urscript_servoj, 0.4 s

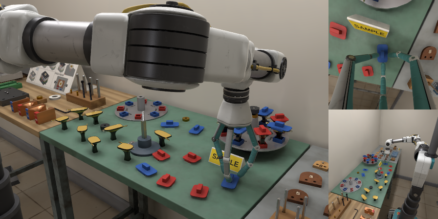R joints 105 78 -117 93 -89 75 -68, 471 -464 35, 0 0 -100, -14 -99 0, 31, tips 0 -22 200, 19 11 200, -19 11 200. Torso joints 326. Base. Camera -133 -880 496, 63 69 -36, 73 -68 -3
servoj([1.8307, 1.3634, -2.0345, 1.6171, -1.5465, 1.3084, -1.1927])
rq_move(210)
set_thumb([0.000, -0.022, 0.200])
set_index([0.019, 0.011, 0.200])
set_middle([-0.019, 0.011, 0.200])
set_torso([0.326])
set_base([0.000, 0.000, 0.0000])

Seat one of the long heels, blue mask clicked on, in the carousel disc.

servoj([1.8469, 1.3531, -2.0859, 1.6159, -1.5411, 1.2728, -1.1866])
rq_move(229)
set_thumb([0.000, -0.014, 0.200])
set_index([0.013, 0.007, 0.200])
set_middle([-0.013, 0.007, 0.200])
